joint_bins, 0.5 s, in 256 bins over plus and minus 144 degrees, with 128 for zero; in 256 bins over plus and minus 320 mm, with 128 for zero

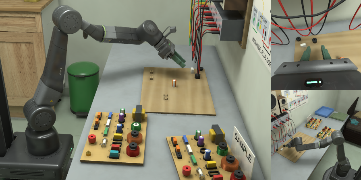R joints -33 28 74 -41 43 58, 682 225 82, 75 -5 -66, -6 -100 1, 38. Torso joints 91. Base. Camera 565 -1333 735, -6 89 -46, 100 7 1

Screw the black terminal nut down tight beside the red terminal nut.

129 132 125 128 126 128 87 128 128 128 128
